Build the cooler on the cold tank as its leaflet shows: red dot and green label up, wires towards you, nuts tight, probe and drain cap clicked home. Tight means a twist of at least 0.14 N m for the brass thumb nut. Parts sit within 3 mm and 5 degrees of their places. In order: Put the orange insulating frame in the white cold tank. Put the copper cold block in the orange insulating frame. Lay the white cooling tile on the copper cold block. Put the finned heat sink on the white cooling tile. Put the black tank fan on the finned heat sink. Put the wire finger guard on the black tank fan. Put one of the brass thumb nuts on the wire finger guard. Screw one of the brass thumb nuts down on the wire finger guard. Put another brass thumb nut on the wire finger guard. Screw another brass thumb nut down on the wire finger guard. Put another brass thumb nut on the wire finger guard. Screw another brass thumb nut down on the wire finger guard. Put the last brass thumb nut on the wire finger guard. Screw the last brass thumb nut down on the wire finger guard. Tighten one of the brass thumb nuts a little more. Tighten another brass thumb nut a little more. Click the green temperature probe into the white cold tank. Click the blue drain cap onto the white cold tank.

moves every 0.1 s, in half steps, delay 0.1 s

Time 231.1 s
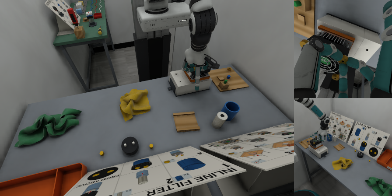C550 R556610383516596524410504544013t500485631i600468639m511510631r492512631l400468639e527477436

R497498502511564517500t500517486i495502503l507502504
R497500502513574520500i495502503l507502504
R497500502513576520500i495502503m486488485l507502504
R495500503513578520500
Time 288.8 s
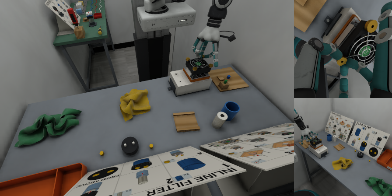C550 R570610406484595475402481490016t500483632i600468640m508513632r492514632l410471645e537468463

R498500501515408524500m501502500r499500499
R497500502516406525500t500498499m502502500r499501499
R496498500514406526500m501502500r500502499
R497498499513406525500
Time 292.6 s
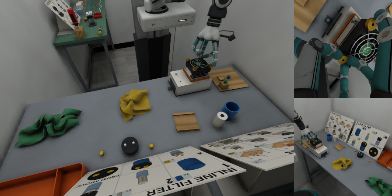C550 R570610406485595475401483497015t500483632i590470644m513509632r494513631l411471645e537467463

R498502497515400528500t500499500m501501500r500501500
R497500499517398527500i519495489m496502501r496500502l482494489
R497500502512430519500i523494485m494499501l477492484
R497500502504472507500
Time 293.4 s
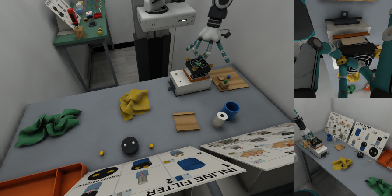C550 R571611406485595474433471431014t500483631i610465632m509510632r491512631l389464631e538468463

R495498503488572481500t500517486i495502504l506502505
R493498504487576480500t500516488i495501504m488489488r509485487l506502505
R493498504489578479500i497501502r508483487l506502505
R495498503489576479500i498500501m486491488r506482487l506502504
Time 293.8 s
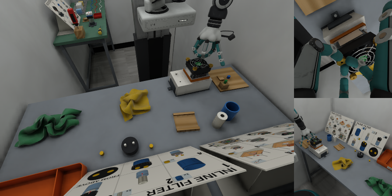C550 R571611406484595475406478474012t500486630i601467639m511506630r495515631l396466637e538468463

R495498503491554486500
R495498503496524493500i497501502r502481486
Ri496501502m488493489r501481486l504502502
Rm489494490l505502503
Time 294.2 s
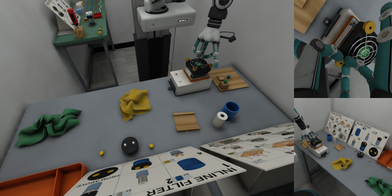C550 R570611405485596475401486505008t500487630i599468641m508504629r497514631l402468641e537468462

Rt500512490i498501501m490495492r501484488
Rt500505496i501500500m496498497r501493496l499500500
R496498509501498502500t500499500i502499499m500500499r500499500l497499498
R496498509505466508500i502499499m500501500r499500500
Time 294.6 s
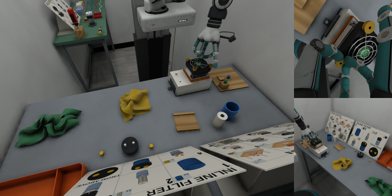C550 R571611405485596475401486505009t500486630i597468642m509504630r498515631l405469643e537468463

R495500508510428520500r499500500
R495500508514406526500t500500499m499501499r499500499
R494500506515398528500t500499499m500501499r499501499
R495500503514416522500t500505498i512496490m492498497r498492497l486495490
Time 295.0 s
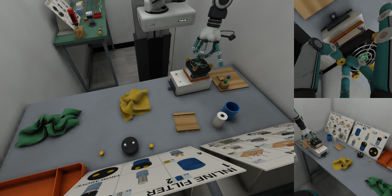C550 R571610406484595475416474453015t500484631i598468641m512508632r496516631l403469641e538468463

R495500503507456512500t500512492i508498494m488492491r502486492l491497494
Rt500519485i502500498m486486485r507482486l499500499
Ri494502504m489486486r509484486l505502504
R492500505498516497500t500517486r510484486l506502504
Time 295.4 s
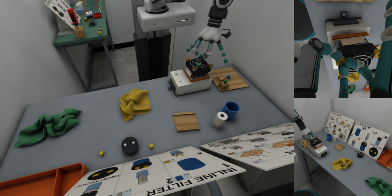C550 R571610405485595475435471430011t500485630i604466636m507508631r493513631l396466637e538468463

R492500505493544488500t500516487i494502504m491486486r511484486l506502504
R492500505491564482500i494502504l506502504
R494500506489574479500i493502504l506502504
R495502503487576480500i493502504m488488486
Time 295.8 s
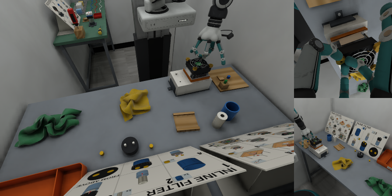C550 R571610406485596475414475456011t500485631i597468641m510506631r497514631l403469641e537468463

R495500503487578480500
R495500503491564482500i495502502m486490486r504484487l501500500
R495500503495534489500
Rt500517486m485491487r502483489l501500500
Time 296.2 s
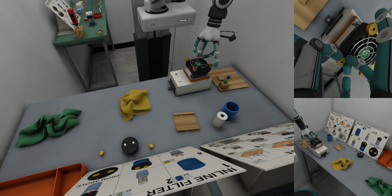C550 R571611405485596475401485503008t500487630i590471645m510503629r501513628l407470644e537468463

Rt500516487m487492489r501485492l502501501
R496500509500502500500
R495500508t500509493m493495494r502492496
R495500508500500500500t500501499m499499499r500499499l499500499
R495500508502484503500t500499499m500500499r500500499l499499499
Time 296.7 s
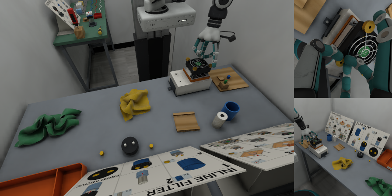C550 R571610405485596475401486505008t500487631i589471645m510502630r502513629l408470644e537468463

R495502508506454513500t500499499m500501499r499500499
R494502506510432520500t500499499m499502499r498500500
R496500505514422522500m499501499r498501500
R496500505511434517500t500499501i524492484m495506502r490498504l480494486
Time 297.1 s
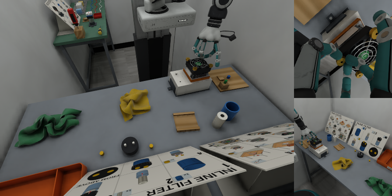C550 R571610406484595475408477469013t500483631i589471645m513504630r501514629l408470643e538468463

R495500503505464508500t500506497i522493486m491500498r495492500l482495488
Rt500513491i512496493m488493492r500487494l491497494
R494502506500502500500t500518484i495502503m487487485r506482486l505502504
R494502506498518497500t500517485i494502505l506502505
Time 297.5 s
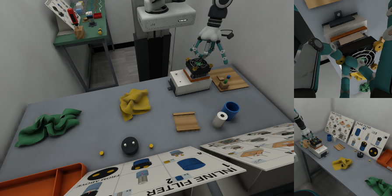C550 R571610405485595474419473447011t500485631i608465634m509506631r498514630l392465634e537468463

R494502506493548488500t500517486i494502504m488487486r507482486l506502505
R494502506490570480500i494502504r507483486l506502504
R494502506488580477500i494502504m488488486r505483487
R496502505490568480500i493502504l503501502
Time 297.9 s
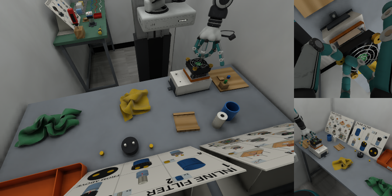C550 R571610406485596475404479481011t500485631i599468640m511504631r502513629l401468640e537468463

R496502505494538490500i493502504m485490486r502484488l504501502
Rt500516487i494502503m487492489r502484490l504501502
Ri495502503m488498495r498486495
Rt500513489m489500496r497487496l503501502
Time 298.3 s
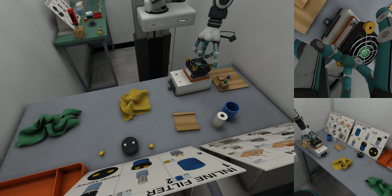C550 R571610405484595474401485505006t500488631i592470644m508496625r504511626l406469643e538468463

Rt500512490i499500500m491500497r498489496l501500500
Rt500505495i509497495m496506501r494495500l493498496
R493502507502486503500t500496499i513496492m502514505r489503504l484495489
R493502507507454512500t500493501i517494489m505518506r486506505l483495488
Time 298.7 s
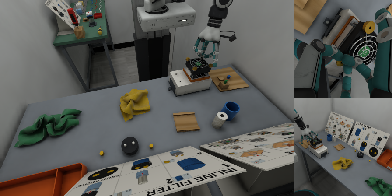C550 R571610405485595474401484501007t500487631i597469641m509498627r504512627l400468640e537468463

R493502507512430519500t500492502i514495489m504517506r485507506l487496490
R495502508513422520500t500494502i511496491r486505506
R498500504511436517500t500499500m495499501r494500502
R498498501505466508500m496498501r498499501
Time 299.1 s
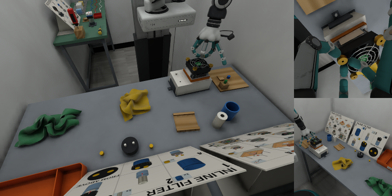C550 R570611406485596475417474452024t500479633i612463630m512514633r488518633l388464631e538468463

Rt500501500m496497500
R497498499t500503498m498498498r502498498
R497498499498516497500t500510493i496501503m494493492r506492493l501500501
R498498501493546488500t500516487i494502505m491488487r509487488l504501503
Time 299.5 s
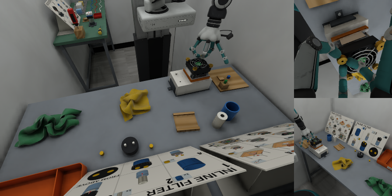C550 R570611406485596475417474451016t500482631i612463630m508511632r490514631l389464631e537468463

R497498502488570481500t500513491i494502505m493490490r507490492l507502506
R497498502486580478500t500512492i494502505m492489490r506491493l506502505
R498498501488566481500t500509494i494502505m493493493r503492495l506502505
R498498501494536490500t500510493i494502504m490493492r502490494l506502504
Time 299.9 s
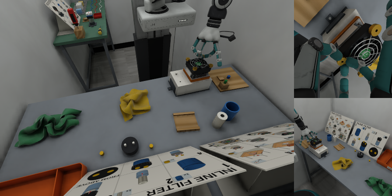C550 R570611406484595474401484501014t500484630i604466636m510508631r494515629l396466637e538468463

Rt500512491i494502504m488492490r502488492
Rt500514489i494502504m487491489r503486490l503501502
Rt500514488i494502504m487491488r503485489l505502503
Rt500508494i498501501m493495494r503492495l503501502
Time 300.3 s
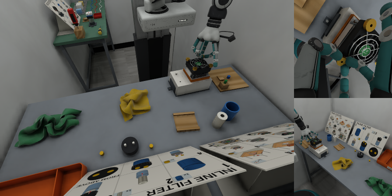C550 R570611406484595475401485506013t500484630i597468641m509508630r494515630l401468640e538468463

Rt500501500i503499498m500499500r501499500l499500499
Rt500499500m501501500r500501500l497499498
Rt500499500
Rt500499499m500501499
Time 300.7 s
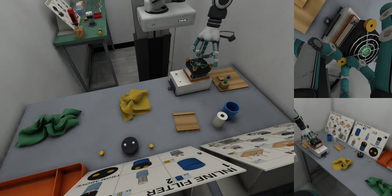C550 R571611406484595474401485506016t500483630i600467639m512509631r494516630l400468640e538468463

Rt500499500r499500500
R495486503502496499500t500499500
R492460505503486498500m499501500r499501500
R483450503505474497500r499500500
R471464499507462496500i503499498m500502500l497499498
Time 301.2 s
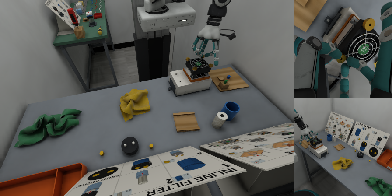C550 R570606406487596475401486498018t500482630i600467639m511510631r493516630l400468640e531465468

R466484495507454496500t500500501i508498494m501505501r497500501l492497494
R464490492507450496500t500499501i510497493r497500502l490497492
R467492492506452494500t500499502i509497493m501504502r497500503l491497493
R470496493503456493500i506498495r498500502l494498495
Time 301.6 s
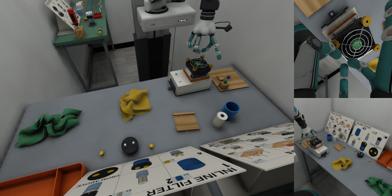C550 R563602405499597477407491465021t500481631i608465633m512514632r490516631l392465634e524463472

R472498494501458494500t500499501m500502501
R473500495500460496500i502499498r499500500l499499498
R473500495500460496500
R472504494500460496500l499500499
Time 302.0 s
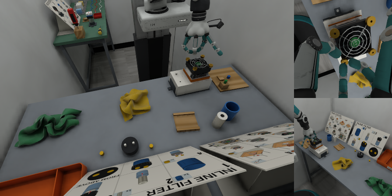C550 R558602404509597479421495439023t500480632i612463630m512516633r489516633l389464631e520462473

R472506494499462494500
R473508495497464495500l498500498
R473508495497464495500l496499496
R476512496497464495500
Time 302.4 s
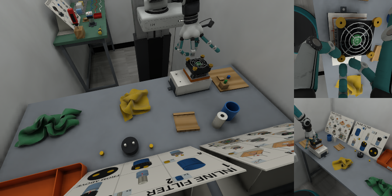C550 R553603403518597482440496420023t500480632i613463629m512516633r489516633l390465632e519462472

R484528493497472495500l498499498
R494544494498480497500l498499498
R500532496l497499497
R499512498
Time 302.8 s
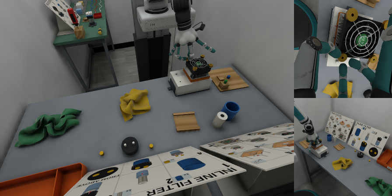C550 R551610402525596485456497410023t500480632i613463629m512516633r489516633l390464632e520464463

hold
hold
hold
Rl497499497
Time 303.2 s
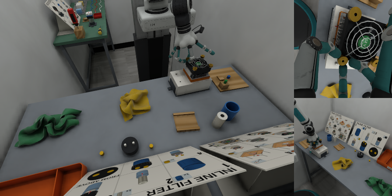C550 R551611402524596484456497410023t500480632i613463629m512516633r489516633l390464631e520464463

Rt500503500m498497500r502497500
R498498501499502498500t500505500m497496500r503496500l498499498
Rm497496500r503496500
Rt500500499m500499499r500500499
Rt500502498i499501501m499498498r501499498l499500499
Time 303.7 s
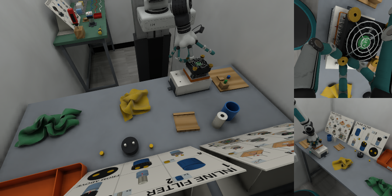C550 R551611402525595484455497411017t500483633i613463629m510513633r491513633l389464631e520464463

Rt500505496i496502504m497496496r502497496l503501502
Rt500506496i493502506m496495496r503495497l506502505
Ri494502505m497496496r503496497l507502505
Rt500506496i494502505m497495496l504501503
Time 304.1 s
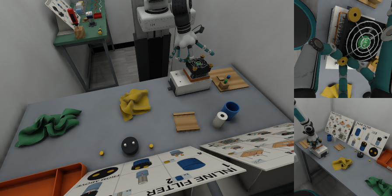C550 R551611402525595484455497411015t500484632i608465634m509513632r491512631l396466637e520464463

Ri494502505r503496497l502501501
Ri494502505
Rl499500499
hold
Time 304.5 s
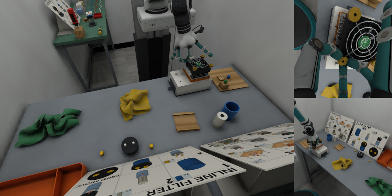C550 R551611402525595484455497411015t500484632i601467639m509513632r491512631l403469642e520464463

R497498502505516497500
R497498502515554490500
R498498501522586486500
R498496501525598484500
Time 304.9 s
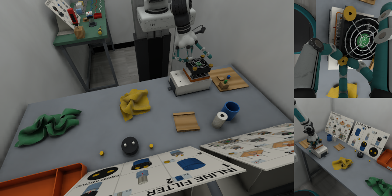C550 R551611402525596484434505425015t500484632i600468640m510512632r492512631l405469643e520464463

R498496501525600484500
R497498499527600483500m496497498r501495498
R498498501527600483500
R498498501527600483500
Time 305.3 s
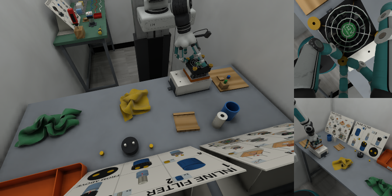C550 R551611402525596484403524491015t500483633i600468640m509511631r492513631l405469643e520464463

R498498501525600484500
R498498501525600484500r500493497
R499500503527600483500
R499500503527600483500
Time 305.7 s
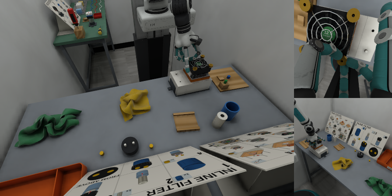C550 R551610402525596484427529562014t500485632i600468640m509510631r493514632l405469643e520464463

R501500502525600484500
R501500502525602484500m497500499r499491495
R500500500527600483500r500491495
R498500501520574487500t500502499m497501500r500496498l498499499
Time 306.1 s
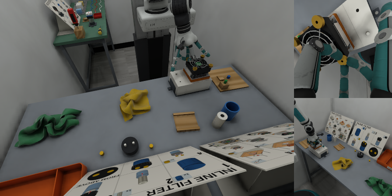C550 R551610402525596484492519598014t500485631i600468640m511509631r493514632l405469643e520464463

R500500500508534495500t500500501m498501500r501500500l499500500
R501500502495482503500t500499501r500501500
R500500500483434511500t500498500m499502500
R500500500475406516500
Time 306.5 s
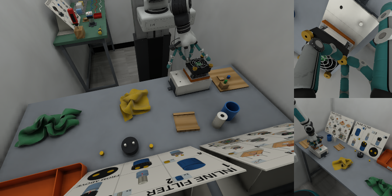C550 R551610402525596484503516599016t500484632i600468640m512509631r494516633l405469643e520464463

R501500502473396517500t500497500i502499499m500504500r498501500l497499498
R499500503473396517500t500497500i502499498m501504500r498502499l496498497
R497500499473396517500t500498500m501504500
R497500499478412514500t500502501i513496489m500503501r500495500l482494486
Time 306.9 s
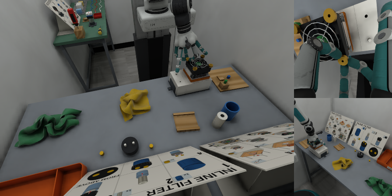C550 R551611402525596484434529569021t500481631i599467640m512514631r491517632l405469643e520464463

R498498501488452507500t500504501
Rt500504501m500502501
Rt500501500m500500501r500499500
Rt500501498i502499498m499498499r501497498l499500499
